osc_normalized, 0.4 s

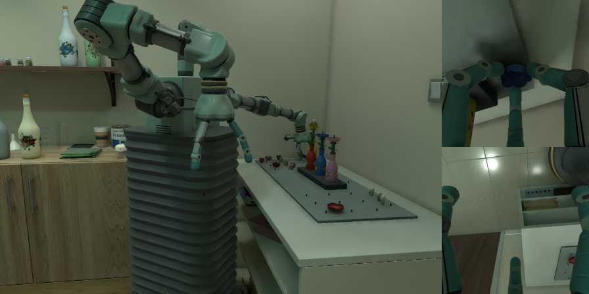R 388 -426 280, 0 0 -100, 0 100 0, 142, tips 0 -82 147, 71 41 147, -71 41 147. L 286 847 38, 12 20 -97, -74 67 5, 35, tips 0 25 146, 22 -13 146, -23 -13 146. Base. Camera 766 -1101 451, -46 87 -19, 88 47 1

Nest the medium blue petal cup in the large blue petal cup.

[0.000, 0.000, 0.000, 0.000, 0.000, 0.000, -1.00, 0.000, 0.000, 0.000, 0.000, 0.000, 0.000, 0.000, 0.000, 0.000, 0.009, -0.010, 0.415, -0.003, 0.002, -0.041, 0.72, 0.000, 0.000, 0.000, -0.008, 0.007, -0.001, 0.000, 0.000, 0.000, 0.000, 0.000, 0.000]
